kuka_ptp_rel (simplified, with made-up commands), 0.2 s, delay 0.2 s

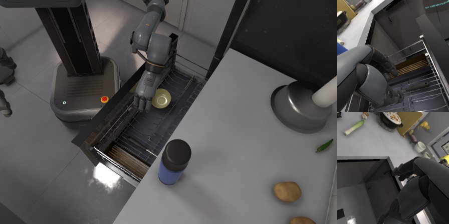R joints 99 41 -62 81 -110 90 -120, 585 42 558, 0 0 -100, 100 0 0, 96, tips 17 -13 122, 29 106 124, 6 107 125, -18 107 121. L joints -17 47 6 128 55 -63 -6, 464 329 250, 5 -7 -100, -90 42 -8, 30, tips 17 -23 124, 26 -70 124, 6 -70 125, -15 -70 121. Torso joints 478. Camera 882 300 937, -46 15 -87, 16 98 9

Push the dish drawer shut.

R: PTP_REL {A1 0.07, A2 0.01, A3 0.03, A4 0.00, A5 0.03, A6 0.06, A7 -0.01}
L: PTP_REL {A1 3.86, A2 -4.74, A3 -9.54, A4 2.41, A5 -16.24, A6 -5.86, A7 14.02}
L: GRIP(30.5)
